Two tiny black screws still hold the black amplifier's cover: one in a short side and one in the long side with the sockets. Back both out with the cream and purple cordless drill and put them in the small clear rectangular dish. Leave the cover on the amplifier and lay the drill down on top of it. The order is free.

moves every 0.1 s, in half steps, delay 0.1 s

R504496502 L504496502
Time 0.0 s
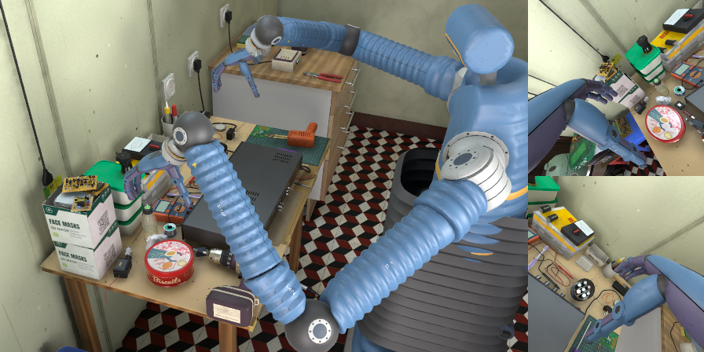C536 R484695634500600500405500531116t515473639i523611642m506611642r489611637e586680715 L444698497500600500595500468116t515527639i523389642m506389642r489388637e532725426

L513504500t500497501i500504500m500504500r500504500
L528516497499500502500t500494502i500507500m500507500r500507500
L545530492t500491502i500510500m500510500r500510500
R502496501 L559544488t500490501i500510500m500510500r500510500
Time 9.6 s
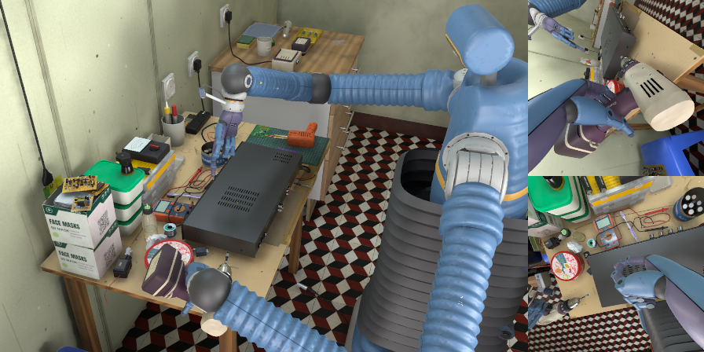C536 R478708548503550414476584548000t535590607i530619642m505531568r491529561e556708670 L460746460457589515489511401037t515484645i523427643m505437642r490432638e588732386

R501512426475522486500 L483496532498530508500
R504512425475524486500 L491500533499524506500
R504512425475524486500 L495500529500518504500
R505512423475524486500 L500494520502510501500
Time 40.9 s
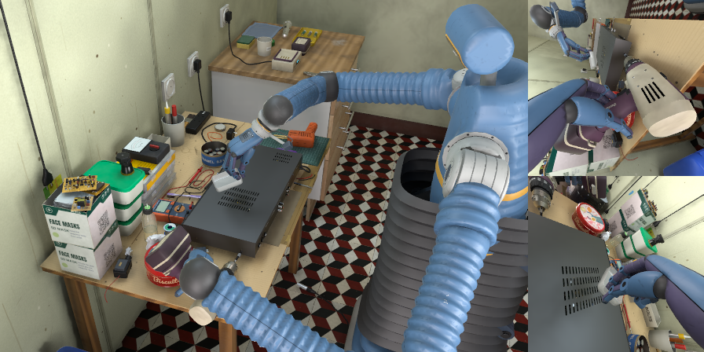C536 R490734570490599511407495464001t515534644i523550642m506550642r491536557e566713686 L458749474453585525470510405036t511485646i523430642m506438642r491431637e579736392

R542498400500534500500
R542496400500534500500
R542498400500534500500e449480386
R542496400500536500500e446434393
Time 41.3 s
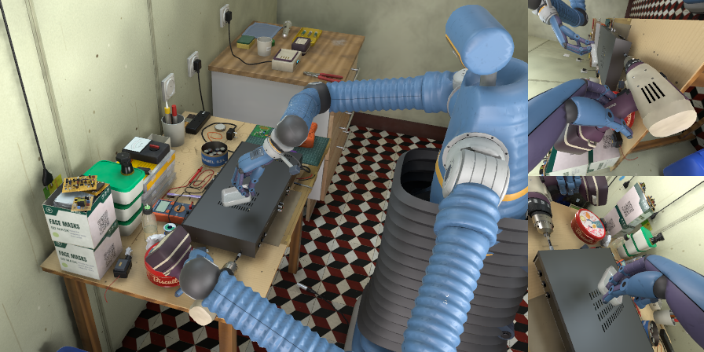C536 R498734549494599513401495488001t515534644i523550642m506550642r491536557e555715666 L458749474453585525470510405036t511485646i523430642m506438642r491431637e579736392

R542496400502536501500t500506499m500497499e446398393
R542498400502534501500e453390388
R535500400500530500500e463392386
R531502400500526500500e472394379
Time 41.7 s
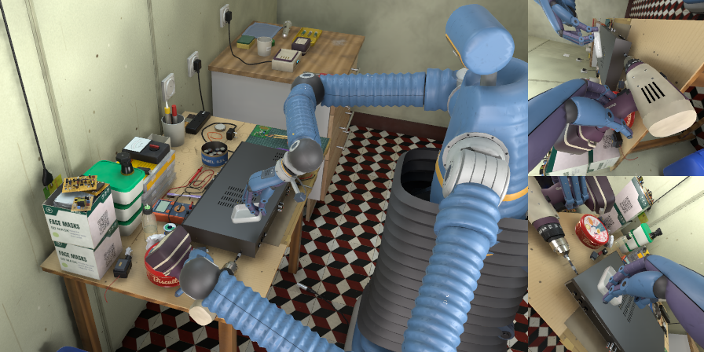C536 R506735528497599515401495513001t515534644i523550642m507550642r491536557e544697644 L458749474453585525470510405036t511484646i523430642m506438642r491431637e579736392

R527504398500524500500e482422373
R524504396499520502500e492470371
R522522409497516501500e499516387
R519548431498512499500e504540411
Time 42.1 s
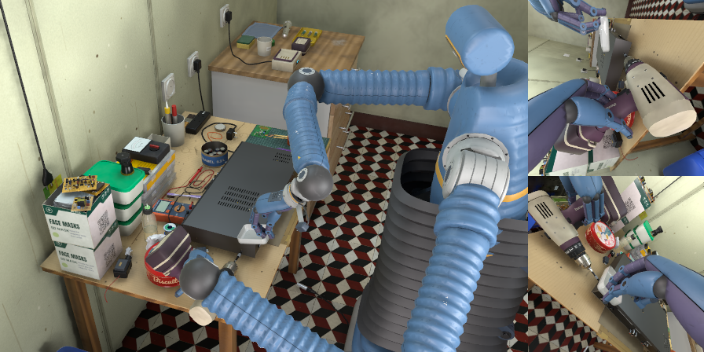C536 R510737507499599516404494529001t515534644i523550642m507550642r491536557e540681619 L458749474453585525470511405036t511484646i523430642m506438642r491431637e579736392

R514568460500508500500
R509576486e506568472
R505568503
R506558507
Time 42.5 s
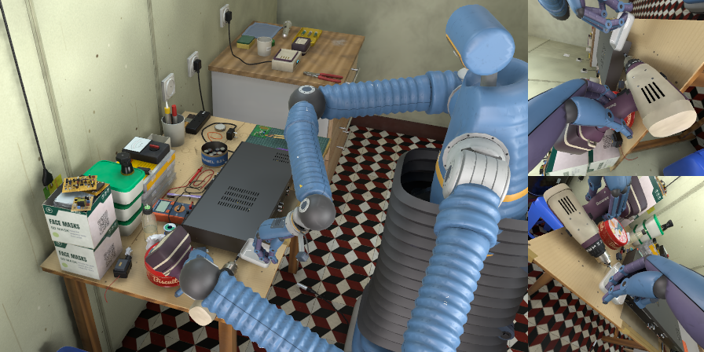C536 R512752500500599516406495534001t515534644i523550642m507550642r491536557e541690608 L458749474453585525470511405036t511484646i523430642m506438642r491431637e579736392

R505534504t501508500i500495499m499495498
R503514503
hold
hold
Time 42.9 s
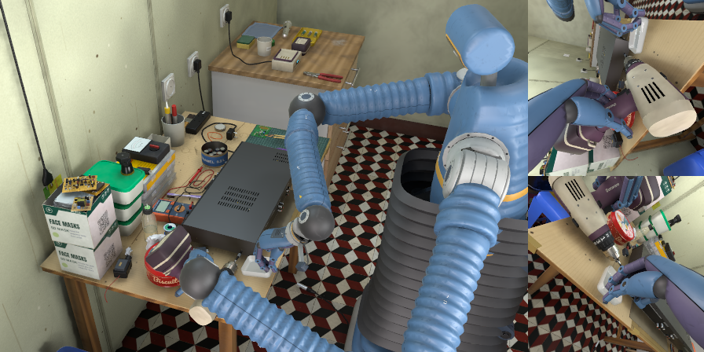C536 R512759500500599516406494534000t515534644i524549643m506550643r491536557e541696608 L458749474453585525470510405036t511484646i523430642m506438642r491431637e579736392

hold
R504500502501500507500e501512487
R506504501502500514500e503520484
R509510500505500518500e505524480
R508508502507500519500e505522480
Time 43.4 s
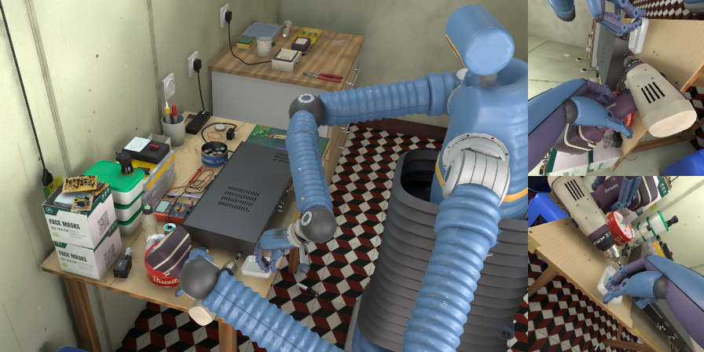C536 R513760500495599516406490534000t515534644i524549643m506549643r491536557e541698608 L458749474453585525470510405036t511485646i523430642m506438642r491431637e579736392

R506512505507500519500e506524483
R504512506504500515500e506528487
R497508507502500510500e506528492
R490504508e505528498
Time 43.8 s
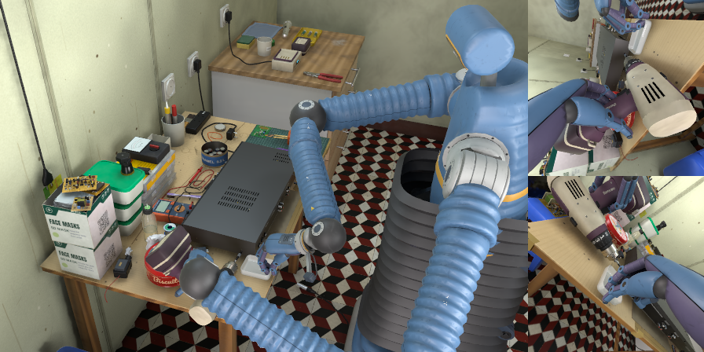C536 R513762501483596521408477533000t515534644i524549643m506549643r491536557e542702606 L458749474453585525469510405036t511484646i523430642m506438642r491431637e579736392

R490498507e503518497
hold
hold
hold
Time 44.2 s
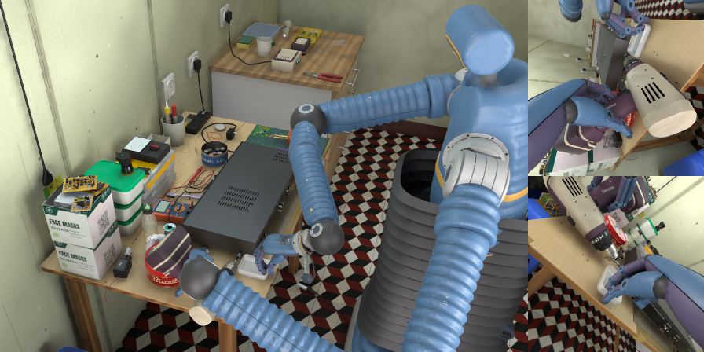C536 R511763502482596521409476533000t515534644i524549642m506550643r491536557e543705607 L458749474453585525470510405036t511485646i523430642m506438642r491431637e579736392

R495498506e503514497
R484498510e504522502
R478496514t502509499e505526503
R476496513e505524503
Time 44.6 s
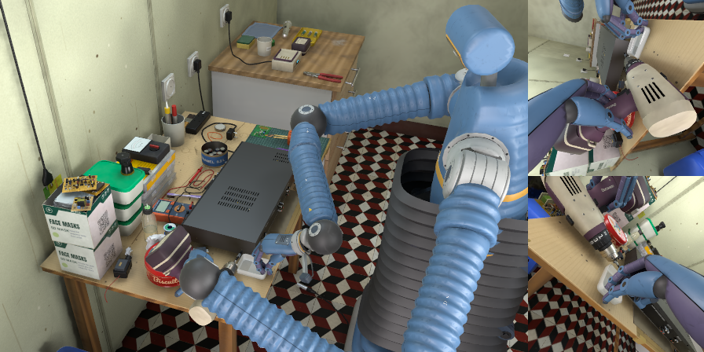C536 R509763503482596521409476533000t515534644i524549642m506550643r491536557e543707608 L458749474453585525470510405036t511485646i523430642m506438642r491431637e579736392

R477496511e504514500
R478498510e501508498 L505488503
R480496510e503510499
R482496511e504518500
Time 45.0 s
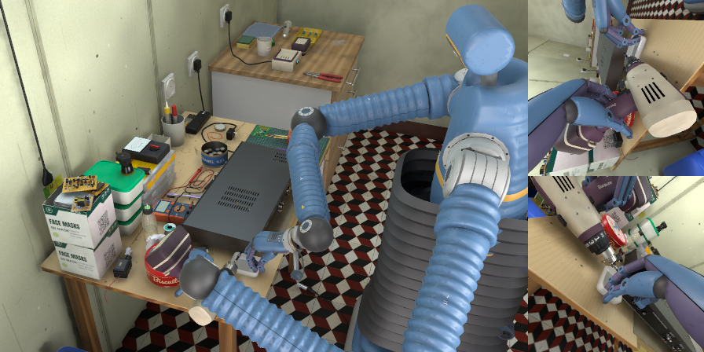C536 R504763505482596521409476533000t516534644i524548642m506550643r491536557e544710610 L458748474453585525469510405036t511485646i523430642m506438642r491431637e579736392

R489494510e503516497
hold
hold
hold
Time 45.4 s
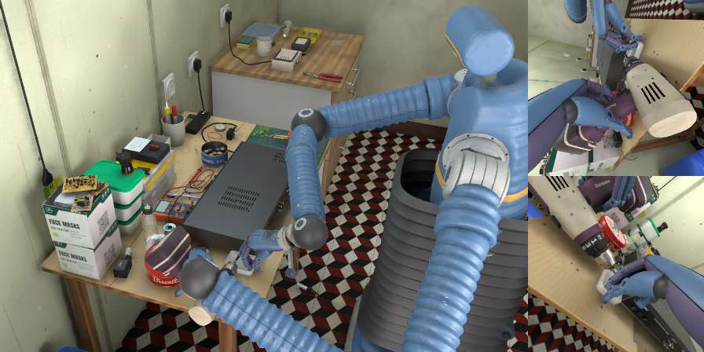C536 R501763506482596521409476533001t516534644i524549642m506549643r491536557e544712612 L457749474453585525470511405036t510485646i523430642m506438642r491431637e579736392

hold
L504488500
hold
L503488497
L503486497
Rt499509500i498496498 L503486495
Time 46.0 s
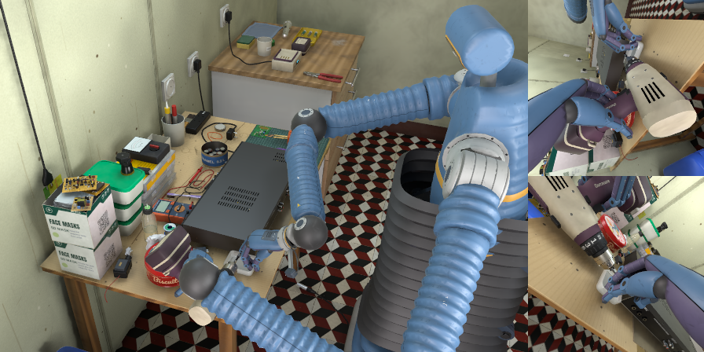C536 R501763506482596521409476533001t517534644i524549643m506549643r491536557e544712612 L457749474453585525469511405036t511484646i523430642m506438642r491431637e579736392

L503486495
L502488492
L502486492
L501486489
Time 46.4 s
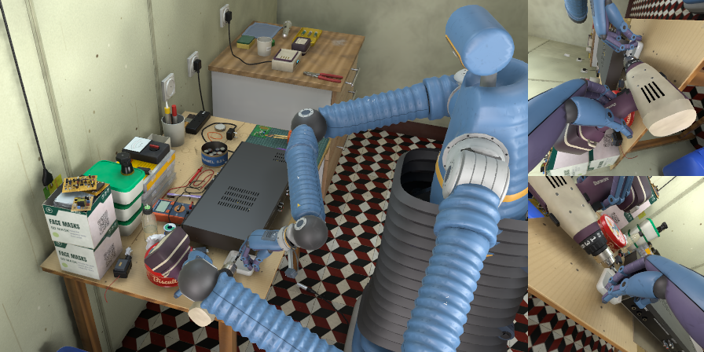C536 R501763506482596521409476533000t516534644i523549642m506549643r491536557e544712612 L457748473453585525470511405035t511484646i523429642m506438642r491431637e579736392

L500486487
L500486487
L500486487
hold
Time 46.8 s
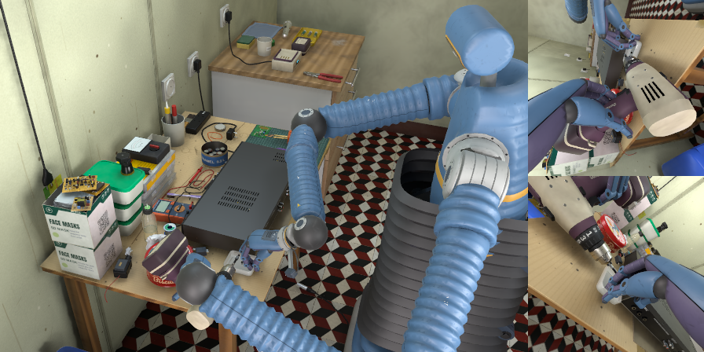C536 R501763506482596521409476533000t516534644i523549642m506550643r491536557e544712612 L456748470453585525470511405035t511484646i523430642m506438642r491431637e579736392

Rt498508499
hold
hold
R503496503 L498476481
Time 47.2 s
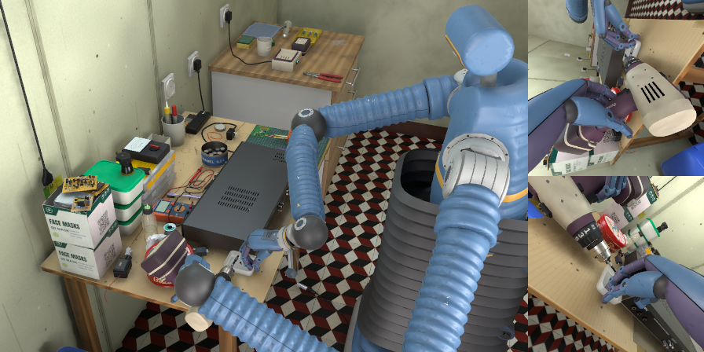C536 R501763506482596521409476533001t516534644i523549642m506549643r491536557e544712612 L456748469453585525470511405035t511484646i523429642m506438642r491431637e579735392

R502496501 L491464463e494482495
R501492498 L487454448
R500488496 L488454446502500496500
R502476496 L489460453
